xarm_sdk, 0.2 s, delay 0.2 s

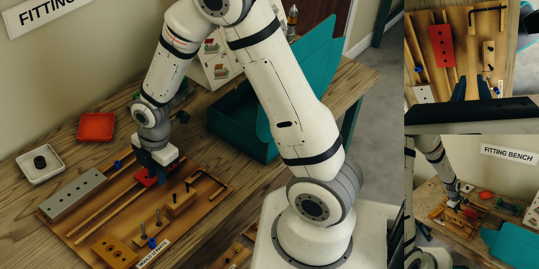R 432 -125 967, 1 -1 -100, -87 49 -1, 22. Base. Camera 137 646 1913, 17 -69 -70, -97 -23 0
arm.set_servo_cartesian([432.1, -125.4, 967.0, -179.3, -0.1, -119.6])
arm.set_gripper_position(172)
base.move(0.0, 0.0, 0.0)

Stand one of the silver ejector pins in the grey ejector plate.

arm.set_servo_cartesian([413.5, -61.4, 959.4, -179.7, 0.3, -119.6])
